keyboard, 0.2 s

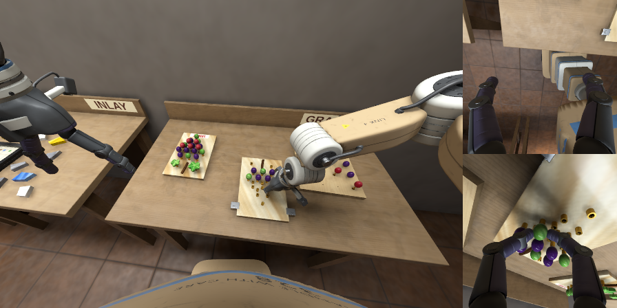R 157 506 294, -3 93 37, -87 16 -47, 17, tips 0 -17 145, 0 17 146. L -272 237 175, 0 100 0, 100 0 1, 126, tips 0 75 146, 0 -74 147. Base. Camera 558, 0 75 66, 100 0 0

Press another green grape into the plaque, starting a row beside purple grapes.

R> z4 thumb 0 -10 2 index 0 12 3
